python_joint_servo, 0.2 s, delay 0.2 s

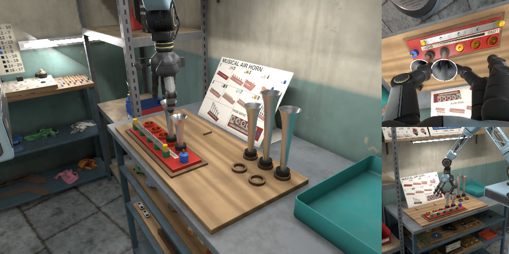R joints -1 41 26 112 -31 34 -26, 627 221 199, -1 0 -100, 30 96 0, 39, tips 0 -36 176, 30 103 173, 0 27 178, -30 108 170. Torso joints 709. Base. Camera 211 -593 523, 48 77 -42, 84 -54 -4
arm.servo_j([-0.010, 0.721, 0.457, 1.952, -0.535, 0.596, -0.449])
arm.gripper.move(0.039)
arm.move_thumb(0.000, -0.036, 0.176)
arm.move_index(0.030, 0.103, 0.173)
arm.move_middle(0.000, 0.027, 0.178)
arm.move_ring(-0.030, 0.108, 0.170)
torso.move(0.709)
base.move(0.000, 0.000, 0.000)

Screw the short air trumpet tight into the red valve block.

arm.servo_j([-0.179, 0.680, 0.238, 1.952, -0.284, 0.548, 0.203])
arm.gripper.move(0.024)
arm.move_thumb(0.000, -0.025, 0.173)
arm.move_index(0.030, 0.094, 0.176)
arm.move_middle(0.000, 0.009, 0.173)
